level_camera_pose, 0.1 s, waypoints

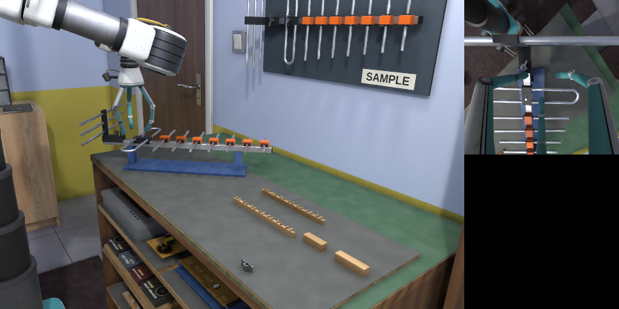R -326 326 1240, 0 100 0, 59 0 80, 69, tips 0 -40 200, 36 20 200, -36 20 199. Base. Camera 453, 1 32 95, 100 -2 0
R419582560500600500559500580069t500500500i500500500m500500500 B500500500

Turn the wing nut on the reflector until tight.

R418582558500600499559500581071t500497500m499500500
